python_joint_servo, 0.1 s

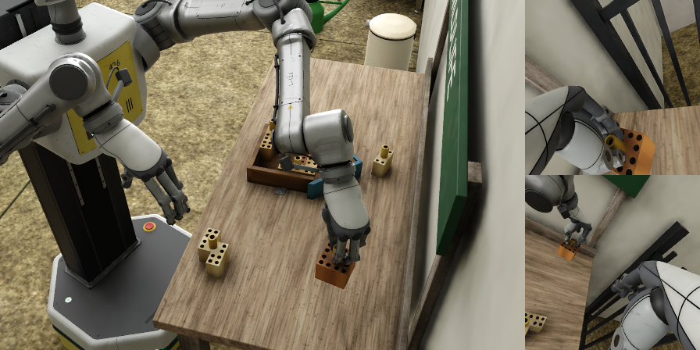R joints 88 77 -43 114 -94 97 -123, 515 -225 312, 0 0 -100, 100 0 0, 104, tips 9 -10 133, 25 112 135, 7 113 135, -11 113 131. L joints 110 32 -104 76 98 -38 34, 788 -40 158, 1 0 -100, -82 58 -1, 11, tips 16 -35 135, 26 -63 136, 7 -63 135, -11 -40 67. Torso joints 619. Camera 1049 -650 994, -42 58 -70, 82 58 -1
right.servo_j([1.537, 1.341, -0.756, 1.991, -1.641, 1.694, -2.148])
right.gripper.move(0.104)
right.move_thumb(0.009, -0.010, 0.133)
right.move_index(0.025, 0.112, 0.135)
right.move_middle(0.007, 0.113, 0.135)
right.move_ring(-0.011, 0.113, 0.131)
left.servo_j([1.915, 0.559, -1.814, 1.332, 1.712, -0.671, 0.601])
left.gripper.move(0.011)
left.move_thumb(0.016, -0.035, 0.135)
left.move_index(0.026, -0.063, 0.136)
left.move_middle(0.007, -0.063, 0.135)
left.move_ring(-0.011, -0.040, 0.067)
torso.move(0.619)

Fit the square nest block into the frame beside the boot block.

right.servo_j([1.535, 1.341, -0.757, 1.992, -1.643, 1.694, -2.148])
left.servo_j([1.910, 0.695, -1.764, 1.499, 1.764, -0.659, 0.433])
left.gripper.move(0.000)
left.move_thumb(0.017, -0.047, 0.131)
left.move_index(0.024, -0.056, 0.134)
left.move_middle(0.006, -0.060, 0.134)
